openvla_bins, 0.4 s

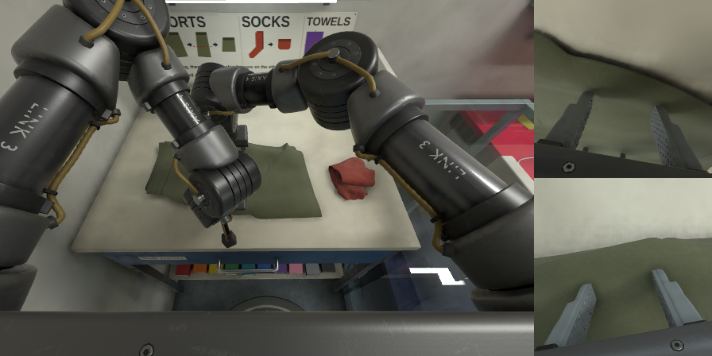R -110 -89 702, -2 23 97, 100 -5 3, 60. L -103 59 599, -3 10 100, -100 3 -3, 60. Base. Head 0 54. Camera 696, 0 -58 -81

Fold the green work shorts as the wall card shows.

127 128 129 128 128 128 139 129 129 129 127 128 127 140 128 128 128 128 128
